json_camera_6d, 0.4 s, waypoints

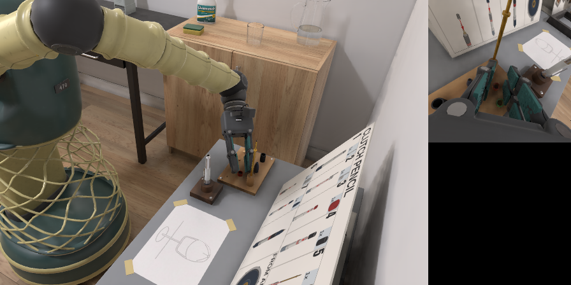R 73 60 891, 9 97 -24, -99 6 -14, 25. Base. Camera 642, 4 -79 -62
{"arm": {"position": [0.073, 0.060, 0.891], "rotation": [0.126, -0.250, -0.960, -0.988, 0.060, -0.145], "gripper": 0.025}, "base": [0.000, 0.000, 0.000]}

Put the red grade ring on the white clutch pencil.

{"arm": {"position": [0.073, 0.064, 0.894], "rotation": [0.126, -0.254, -0.959, -0.987, 0.068, -0.148], "gripper": 0.025}, "base": [0.000, 0.000, 0.000]}
